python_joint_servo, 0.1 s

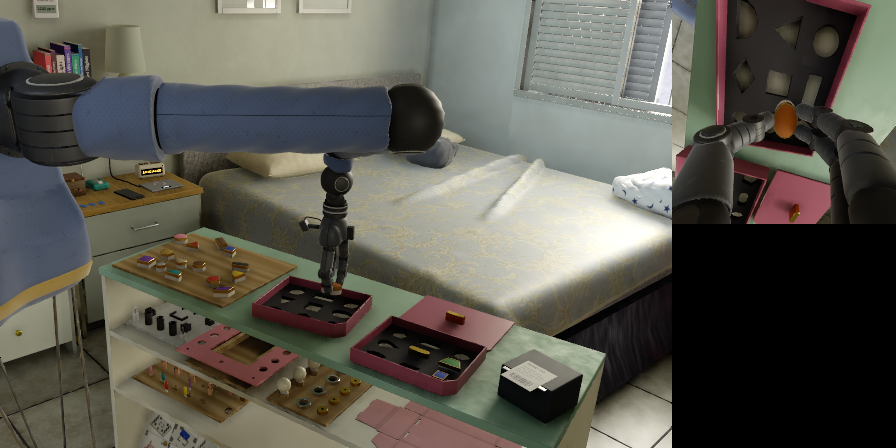R joints 96 56 -113 109 -72 -3 125, 688 -384 86, -1 0 -100, 96 28 0, 26, tips 0 -24 176, 15 24 178, -15 25 178. Torso joints 777. Base. Camera -597 -1172 798, 80 49 -35, 53 -84 5
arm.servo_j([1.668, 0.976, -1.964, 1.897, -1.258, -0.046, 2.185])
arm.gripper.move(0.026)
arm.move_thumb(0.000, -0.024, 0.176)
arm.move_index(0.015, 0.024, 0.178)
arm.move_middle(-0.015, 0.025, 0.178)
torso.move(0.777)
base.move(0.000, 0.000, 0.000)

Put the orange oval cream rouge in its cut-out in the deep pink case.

arm.servo_j([1.645, 1.021, -1.961, 1.891, -1.257, -0.064, 2.257])
arm.gripper.move(0.011)
arm.move_thumb(0.000, -0.014, 0.174)
arm.move_index(0.015, 0.016, 0.176)
arm.move_middle(-0.015, 0.019, 0.176)
torso.move(0.782)
